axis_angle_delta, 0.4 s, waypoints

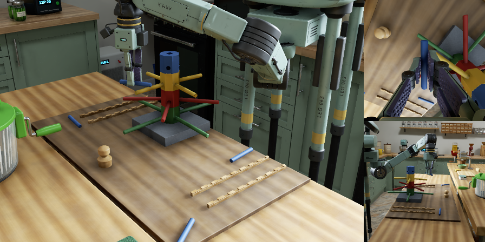R 613 -244 219, 1 0 -100, -94 -33 -1, 11. Base. Camera 1437 552 621, -72 -54 -43, -60 80 -1

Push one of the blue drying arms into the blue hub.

position: -7.8 -5.1 3.0; rotation: -0.02 0.07 1.00 10.4; gripper: 0.7
base: 0.0 0.0 0.0
